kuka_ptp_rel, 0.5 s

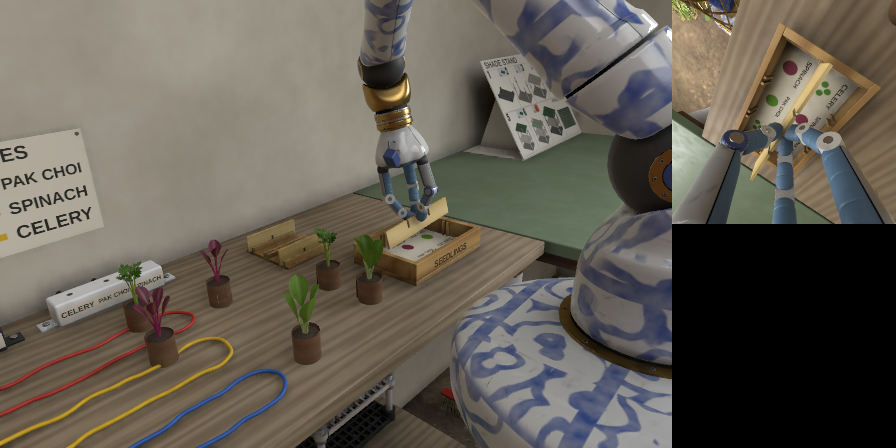R joints -14 41 -43 101 21 60 -37, 452 -158 877, -23 -6 -97, 97 -1 -23, 0, tips 0 -9 146, 6 5 146, -5 5 146. Torso joints 503. Base. Camera -25 502 1186, 66 -65 -37, -71 -70 -5

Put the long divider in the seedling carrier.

PTP_REL {A1 1.15, A2 0.49, A3 1.01, A4 0.44, A5 1.14, A6 -0.91, A7 -0.78}
GRIP(7.6)
